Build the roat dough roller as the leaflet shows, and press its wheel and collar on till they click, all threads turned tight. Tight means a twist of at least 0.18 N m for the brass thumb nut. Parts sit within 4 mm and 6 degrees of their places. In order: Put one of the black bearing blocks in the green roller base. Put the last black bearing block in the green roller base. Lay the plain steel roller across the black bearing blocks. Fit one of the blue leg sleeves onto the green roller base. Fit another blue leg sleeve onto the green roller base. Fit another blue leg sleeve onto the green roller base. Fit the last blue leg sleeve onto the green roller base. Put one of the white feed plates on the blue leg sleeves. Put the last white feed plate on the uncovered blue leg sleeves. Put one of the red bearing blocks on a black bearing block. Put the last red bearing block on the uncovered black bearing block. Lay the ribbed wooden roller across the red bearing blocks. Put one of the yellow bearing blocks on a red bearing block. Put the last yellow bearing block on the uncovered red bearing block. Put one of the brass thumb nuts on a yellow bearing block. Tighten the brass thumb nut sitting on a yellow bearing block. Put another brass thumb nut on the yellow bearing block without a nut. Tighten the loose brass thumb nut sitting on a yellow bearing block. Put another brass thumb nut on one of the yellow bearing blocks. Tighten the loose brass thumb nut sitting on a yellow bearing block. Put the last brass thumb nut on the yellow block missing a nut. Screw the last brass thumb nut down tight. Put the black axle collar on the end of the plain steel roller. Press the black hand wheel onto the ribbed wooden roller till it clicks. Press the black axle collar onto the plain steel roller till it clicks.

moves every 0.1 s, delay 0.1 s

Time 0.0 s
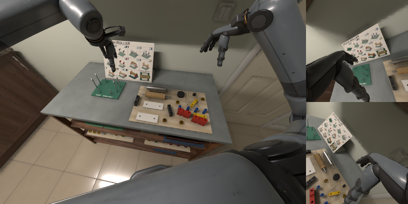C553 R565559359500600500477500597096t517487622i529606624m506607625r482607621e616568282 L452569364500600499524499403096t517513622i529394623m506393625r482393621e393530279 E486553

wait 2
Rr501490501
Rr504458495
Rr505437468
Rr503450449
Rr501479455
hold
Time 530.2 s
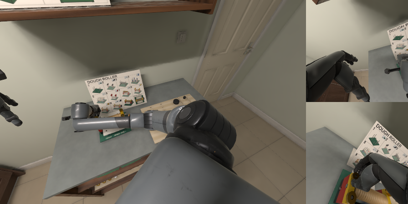C547 R403645352500600498486502599018t516530623i525565624m506564624r487540565e497607319 L380571304500600499580499440096t517513622i529394623m506393625r482393621e388532201 E447547

R499499501501552499500t505519494i499491497m500492497r500500497
R499499502501548500500t508518494r500500497
R499499501501530500500t510519494i499492498r500500497
Rr500500497
R499499501500502500500
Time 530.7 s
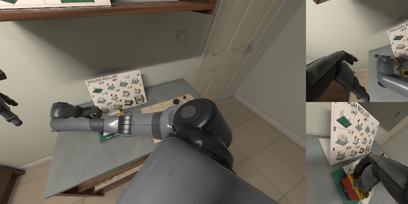C547 R404646351500600499563501577015t511532622i525564624m506562623r487540560e474596308 L380571304500600499580499440096t517513622i529394623m506393625r482393621e388532201 E447547

Rt512518495m500494498r500501498
Rt510514496i499493498m500495498
R498499501500501500500t503505499i500498499m500499499r500500501
Rt499500500i500501500m500501500
Rt500499500i500501500m500502500
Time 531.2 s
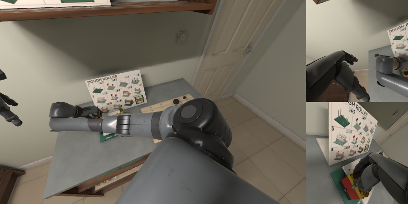C547 R404646351501600499565500576015t511532622i525565624m506562623r487541558e474595308 L380571304500600499580499440096t517513622i529394623m506393625r482393621e388532201 E447547

Rt501498500i500501500m500502500
Rt501498500i500502500m500502500
Rt502494500i500505500m500505500r500500501
Rt505493500m500506500r500499504
Rt505495501i500502500m500505501r500499505
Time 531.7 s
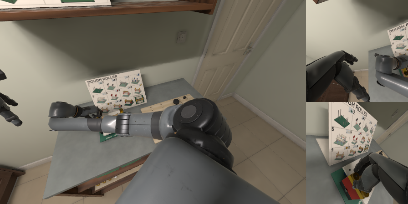C547 R403646351501600499565500576023t511528623i525568624m506567623r487541559e473595307 L380571304500600499580499440096t517513622i529394623m506393625r482393621e388532201 E447547

Rt504498501m500502501r500500505
hold
Rr500500502
hold
Rr500500501
Rt501500500
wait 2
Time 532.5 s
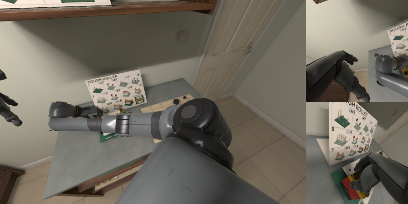C547 R403646351501600499565500576032t517523624i526570624m506571624r487540567e473595307 L380571304500600499580499440096t517513622i529394623m506393625r482393621e388532201 E447547

R501500500
hold
R501499501
hold
R500500500
hold
R500500500500488500500
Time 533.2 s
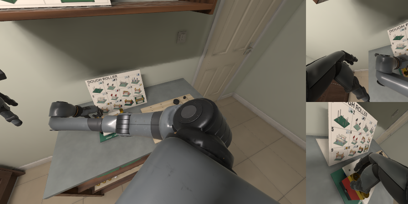C547 R404646351501600499565500576032t517523624i526570624m506571624r487540567e474595308 L380571304500600499580499440096t517513622i529394623m506393625r482393621e388532201 E447547

R499500500500466500500
R501501500500451501500e549530525
R502501499500447501500
R502501499500447500500
R501501499500447500500e548506528
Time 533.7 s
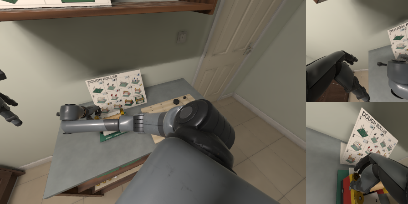C547 R403646352500600499508501600032t517523624i526570624m506571624r487540567e491606316 L380571304500600499580499440096t517513622i529394623m506393625r482393621e388532201 E447547

R501500499500459501500
R501500499499480501500
hold
R499500500
R499500501500500500500
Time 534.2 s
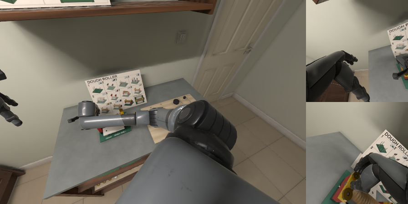C547 R404646352500600499452501588032t517523624i526570624m506571624r487540567e506607325 L380571304500600499580499440096t517513622i529394623m506393625r482393621e388532201 E447547

hold
hold
hold
Rt500503500i500499500m500498500
Rt500508500i499493500m500492500
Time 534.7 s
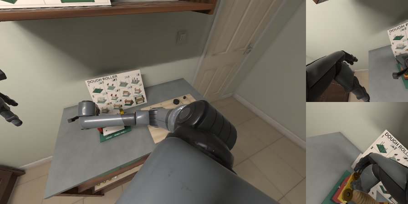C547 R403646352500600499452501588032t517523624i526570624m506571624r487540567e506607325 L380571304500600499580499440096t517513622i529394623m506393625r482393621e388532201 E447547

Rt500511500i499490500m500489500
Rt500502500i500498501m500499500
Rt501510497i500498499m500497498r500500499
Rt503524491i499491496m500491495r500500497
Rt504536483i499484493m500484492
